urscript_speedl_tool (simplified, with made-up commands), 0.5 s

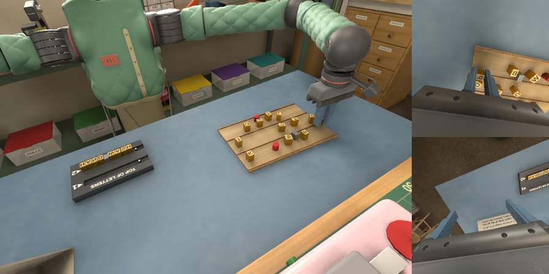R -590 168 296, 0 100 0, 93 0 36, 110. L 301 405 498, 0 100 0, -93 0 -37, 17. Camera 442, -6 66 75, 100 8 0

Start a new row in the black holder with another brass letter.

right: speedl(in_tool([0.001, 0.000, 0.000, 0.00, 0.00, 0.00]), a=5)
right: rq_move(0)
left: speedl(in_tool([-0.009, 0.062, -0.073, 0.00, 0.00, -0.16]), a=5)
left: rq_move(231)
